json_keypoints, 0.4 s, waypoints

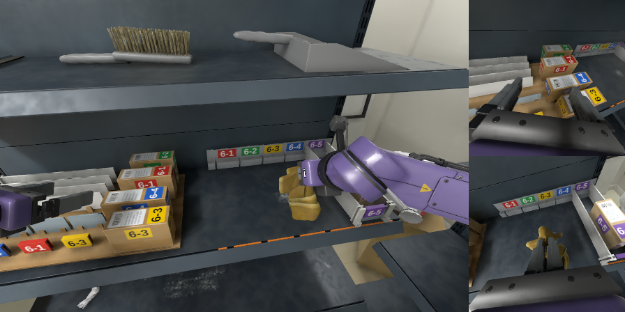R 536 -170 1075, 75 8 -65, 11 -99 0, 9. L 464 356 1077, 83 -22 -52, -26 -97 0, 94. Base. Head 0 34. Camera 139 0 1398, 82 0 -57, 0 -100 0
{"right": {"points": [445.2, -180.5, 1153.6, 534.0, -155.9, 1075.4, 537.3, -184.6, 1075.5]}, "left": {"points": [364.9, 382.4, 1139.2, 449.6, 301.0, 1077.2, 478.9, 411.1, 1077.2]}, "base": [0.0, 0.0, 0.000], "head": [0.001, 0.602]}

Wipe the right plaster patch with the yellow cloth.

{"right": {"points": [533.3, -235.0, 1101.0, 605.1, -210.5, 1007.1, 609.1, -235.2, 1007.1]}, "left": {"points": [364.9, 382.6, 1139.2, 449.6, 301.1, 1077.1, 478.9, 411.3, 1077.1]}}
